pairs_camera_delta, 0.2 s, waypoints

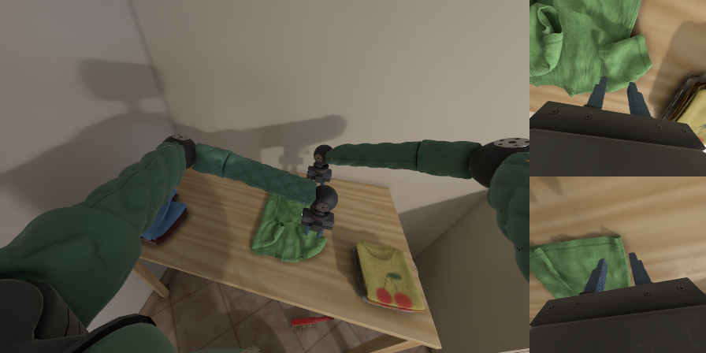R 262 60 957, 0 75 66, 96 17 -20, 40. L 193 227 742, 0 75 66, 98 15 -16, 36. Base. Camera 1555, 0 -75 -66

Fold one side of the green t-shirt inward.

R: position x=+0 y=+0 z=+0 | L: position x=-31 y=-9 z=+11 rotation rx=+0.0 ry=+3.7 rz=+3.3 | base forward=+0 left=+0 turn_left=+0.0
